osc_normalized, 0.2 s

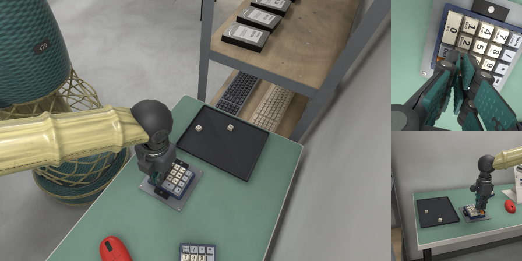R 723 -198 58, 0 -1 -100, 99 -11 0, 6. Camera 905 -425 658, -21 55 -81, 92 39 3

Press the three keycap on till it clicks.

[-0.002, 0.006, -0.040, 0.000, 0.000, 0.000, 0.86]
